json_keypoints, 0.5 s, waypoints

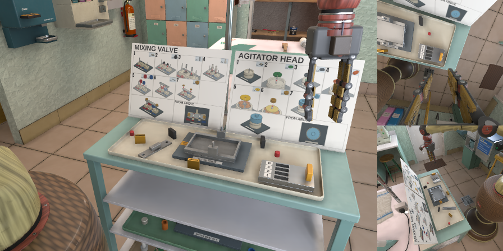R 548 -436 223, -9 -9 -99, 45 -89 4, 44. Camera -83 -461 494, 76 44 -48, 50 -86 -1
{"arm": {"points": [558.3, -425.7, 341.6, 533.0, -407.8, 221.3, 562.2, -465.1, 223.8]}}

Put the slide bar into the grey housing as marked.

{"arm": {"points": [569.4, -445.7, 320.1, 563.5, -413.6, 200.2, 575.4, -476.8, 199.9]}}
